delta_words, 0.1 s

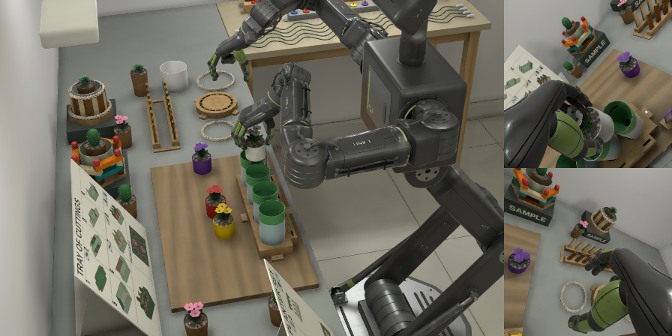R -101 1045 1884, 1 100 0, -97 1 23, 76, tips 15 1 124, 24 92 125, 6 92 125, -10 40 66, -22 39 59. L -32 1100 1628, 0 100 -1, 100 0 -5, 50, tips 15 -15 124, 21 -79 125, 4 -80 125, -13 -74 122, -27 -75 109. Base. Camera 1301, -2 59 81, 100 4 0

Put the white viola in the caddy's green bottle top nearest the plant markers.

R up 1 tipaway 0 close 1t500500500m500500500r500500499l500500500 L left 8 down 5 away 30 tipaway 0 close 15t500492499i500505499m500504499r500500500l500500500 B500500500
